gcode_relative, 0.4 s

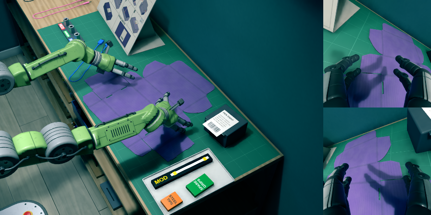R 792 -121 856, 66 41 -64, 15 -90 -42, 126, tips 18 -74 147, 18 74 147, -18 73 147, -18 -74 147. L 743 192 845, 75 -18 -64, 14 -89 42, 83, tips 18 50 147, 18 -49 147, -18 -48 147, -18 50 147. Base. Camera 205 -1008 2033, 35 58 -73, 86 -51 0

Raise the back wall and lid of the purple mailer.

T1 G91 G1 X-52.9 Y-8.8 Z0.8
T2 G91 G1 X-32.1 Y-6.3 Z0.8 A0.0 B0.0 C0.0 S83.4
T2 M100 (middle) 0.0 -1.3 -0.1
